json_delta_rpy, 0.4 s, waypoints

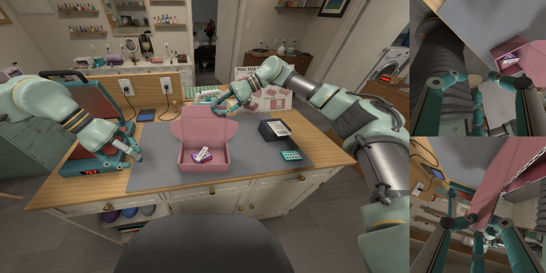R 586 -49 1110, -6 82 -57, -99 1 11, 0, tips 0 -9 145, 5 4 144, -4 4 145. L 380 218 1062, 0 -50 -86, 100 0 0, 44, tips 0 30 146, 26 -15 147, -26 -15 147. Base. Head -1 43. Camera 109 0 1403, 73 -1 -68, -2 -100 0

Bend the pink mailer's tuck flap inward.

{"right": {"position": {"x": -12.6, "y": 0.0, "z": -3.3}, "rotation": {"roll": -0.3, "pitch": -15.6, "yaw": 0.1}, "grip": 0.29, "thumb": {"thumb_x": 0.0, "thumb_y": 29.7, "thumb_z": -21.7}, "index": {"index_x": -32.8, "index_y": -20.1, "index_z": -33.8}, "middle": {"middle_x": 33.4, "middle_y": -21.0, "middle_z": -35.4}}, "left": {"position": {"x": -0.2, "y": 0.0, "z": 0.1}, "rotation": {"roll": 0.1, "pitch": 0.0, "yaw": 0.0}, "thumb": {"thumb_x": 0.0, "thumb_y": -0.6, "thumb_z": 0.1}, "index": {"index_x": -0.2, "index_y": 0.2, "index_z": -0.4}, "middle": {"middle_x": -0.3, "middle_y": -0.1, "middle_z": 0.1}}, "base": {"forward": 0.0, "left": 0.1, "turn_left": 0.0}, "head": {"pan": -0.1, "tilt": 0.0}}
